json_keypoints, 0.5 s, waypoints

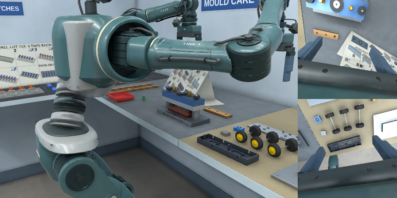R 432 -382 1022, 0 0 -100, 0 -100 0, 110. L 478 52 1042, 0 0 -100, 0 100 0, 110. Base. Camera -300 -906 1178, 49 83 -27, 86 -52 -2
{"right": {"points": [431.7, -382.4, 1141.5, 431.7, -317.4, 1021.5, 431.7, -447.4, 1021.5]}, "left": {"points": [478.0, 52.3, 1161.7, 477.9, 117.3, 1041.7, 478.1, -12.7, 1041.7]}, "base": [0.0, 0.0, 0.000]}

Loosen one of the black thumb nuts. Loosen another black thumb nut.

{"right": {"points": [429.5, -353.8, 1135.6, 447.7, -314.0, 1015.6, 411.2, -393.5, 1015.6]}, "left": {"points": [457.9, 75.5, 1141.4, 460.6, 118.5, 1021.5, 455.3, 33.0, 1021.3]}, "base": [0.6, 0.0, 0.000]}
